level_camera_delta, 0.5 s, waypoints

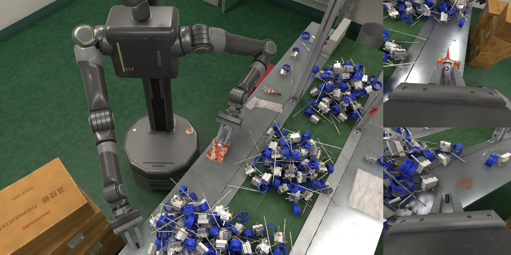R -198 1142 312, 40 56 -73, -88 0 -48, 22. L 137 1091 737, -33 64 -69, -90 0 43, 25. Camera 1158, 0 80 60, 100 0 0

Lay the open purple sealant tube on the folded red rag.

R485458529 L500544501500500500513
